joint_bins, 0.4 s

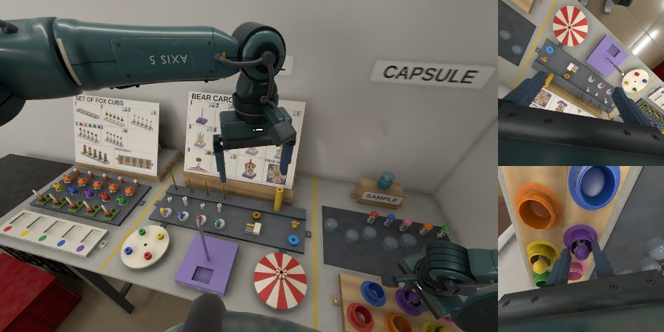R joints 36 93 -88 125 -135 60 -39, 220 -451 54, 0 -26 -97, 100 1 0, 35. L joints 111 1 -96 83 -69 88 -100, 409 -76 361, 0 0 -100, 0 100 0, 110. Torso joints 494. Base. Head -10 40. Camera 113 -15 628, 75 -13 -64, -17 -98 0

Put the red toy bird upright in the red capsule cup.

130 132 131 132 132 131 125 81 128 128 128 129 128 128 128 255 128 128 128 128 128 128
